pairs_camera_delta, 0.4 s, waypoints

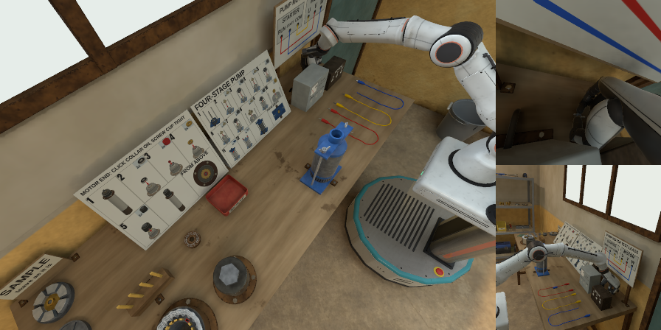R 322 -468 1195, 13 63 76, -27 -72 64, 1, tips 25 51 154, 26 82 156, 9 64 89, -14 61 80, -31 59 72. Base. Camera 802, -8 -53 -84

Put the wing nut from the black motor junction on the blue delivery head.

position x=-6 y=+1 z=-22 rotation rx=-3.5 ry=-6.6 rz=+1.7 grip=-1 thumb thumb_x=+1 thumb_y=+4 thumb_z=-2 index index_x=+1 index_y=-5 index_z=-2 middle middle_x=+0 middle_y=+0 middle_z=+0 ring ring_x=+0 ring_y=+0 ring_z=+0 little little_x=+1 little_y=+0 little_z=+0 | base forward=+0 left=+0 turn_left=+0.0
